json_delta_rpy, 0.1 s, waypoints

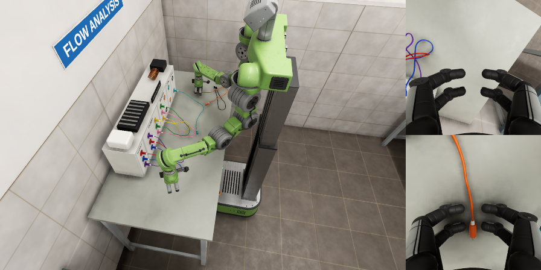R 422 -451 -1, 0 0 -100, -7 100 0, 26, tips 18 -21 131, 18 21 131, -18 21 130, -18 -21 130. L 374 496 193, 0 -1 -100, -40 92 -1, 26, tips 18 21 131, 18 -21 130, -18 -21 131, -18 21 131. Base. Camera 125 1012 1284, 11 -62 -78, -98 -18 0

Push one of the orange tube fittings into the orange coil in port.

{"right": {"position": {"x": 0.7, "y": 0.3, "z": 0.0}, "rotation": {"roll": -0.1, "pitch": 0.0, "yaw": 0.2}, "grip": 0.19, "thumb": {"thumb_x": 0.0, "thumb_y": 2.5, "thumb_z": 0.0}, "index": {"index_x": 0.0, "index_y": -2.5, "index_z": 0.0}, "middle": {"middle_x": 0.0, "middle_y": -2.6, "middle_z": -0.1}, "ring": {"ring_x": 0.0, "ring_y": 2.6, "ring_z": -0.1}}, "left": {"thumb": {"thumb_x": 0.0, "thumb_y": -0.1, "thumb_z": 0.0}, "index": {"index_x": 0.0, "index_y": -0.5, "index_z": 0.1}, "middle": {"middle_x": 0.0, "middle_y": -0.4, "middle_z": 0.0}, "ring": {"ring_x": 0.0, "ring_y": 0.4, "ring_z": 0.0}}, "base": {"forward": -0.2, "left": 0.0, "turn_left": 0.0}}
